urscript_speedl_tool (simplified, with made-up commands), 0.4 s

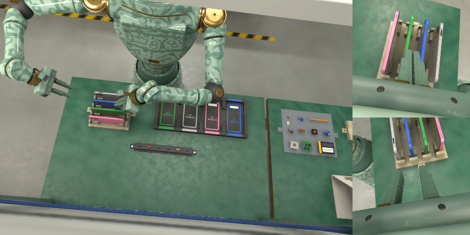R -392 983 472, 70 71 -5, -8 0 -100, 28. L -176 986 419, -70 71 6, 8 0 100, 1. Base. Camera 1131, 7 94 35, 100 -8 0

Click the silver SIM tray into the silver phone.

right: speedl(in_tool([0.000, 0.000, 0.000, 0.00, 0.00, 0.00]), a=5)
right: rq_move(190)
left: speedl(in_tool([0.125, 0.134, 0.128, 0.00, 0.00, 0.00]), a=5)
left: rq_move(255)
set_base([0.000, 0.000, 0.000])
